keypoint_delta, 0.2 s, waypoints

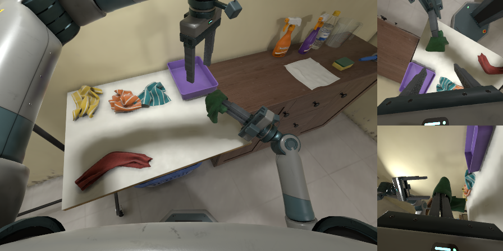R 116 444 399, -81 -22 55, -31 95 -7, 4. L 34 348 452, 1 100 0, -56 0 -83, 90. Base. Head 0 56. Camera 1446, 0 83 56, 100 0 0

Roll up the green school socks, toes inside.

R498499501496502497503494504 L500500500 B500500500 E500500
